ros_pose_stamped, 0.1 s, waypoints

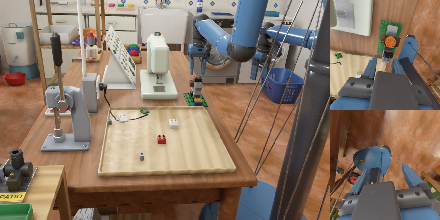R 253 -222 881, 0 0 -100, 0 -100 0, 94. L 404 84 921, 0 0 -100, -60 -80 0, 44. Base. Camera -458 1115 1353, 65 -63 -43, -68 -73 4
right_pose: {position: {x: 0.2528, y: -0.2224, z: 0.8815}, orientation: {x: -1.000, y: 0.000, z: 0.000, w: 0.000}}
right_gripper: {position: 0.0940}
left_pose: {position: {x: 0.4043, y: 0.0837, z: 0.9214}, orientation: {x: -0.949, y: 0.316, z: -0.002, w: 0.001}}
left_gripper: {position: 0.0436}
base: {forward: 0.0000, left: 0.0000, turn_left: 0.000}

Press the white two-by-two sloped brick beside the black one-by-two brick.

right_pose: {position: {x: 0.2529, y: -0.2221, z: 0.8810}, orientation: {x: -1.000, y: 0.000, z: 0.000, w: 0.000}}
left_pose: {position: {x: 0.4068, y: 0.1041, z: 0.9360}, orientation: {x: -0.948, y: 0.319, z: -0.002, w: -0.002}}
base: {forward: 0.0001, left: 0.0000, turn_left: 0.000}
